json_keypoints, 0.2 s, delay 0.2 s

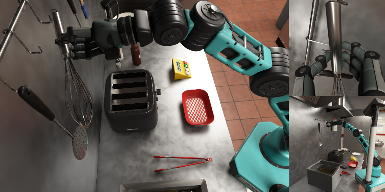R 602 429 1499, 67 73 -11, 22 -33 -92, 15, tips 0 -16 122, 19 14 122, 0 14 123, -19 13 123. Camera 240 542 1792, 40 -35 -85, -74 -67 -7
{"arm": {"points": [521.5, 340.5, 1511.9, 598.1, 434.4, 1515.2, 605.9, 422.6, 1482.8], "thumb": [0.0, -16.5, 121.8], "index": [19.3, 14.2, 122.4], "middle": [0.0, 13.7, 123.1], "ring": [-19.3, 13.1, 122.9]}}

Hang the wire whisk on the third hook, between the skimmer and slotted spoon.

{"arm": {"points": [528.6, 349.3, 1509.5, 606.9, 440.8, 1505.9, 611.3, 434.0, 1487.3], "thumb": [0.0, -2.7, 116.6], "index": [19.3, 8.9, 120.4], "middle": [0.0, 6.3, 120.3], "ring": [-19.3, 5.7, 120.1]}}
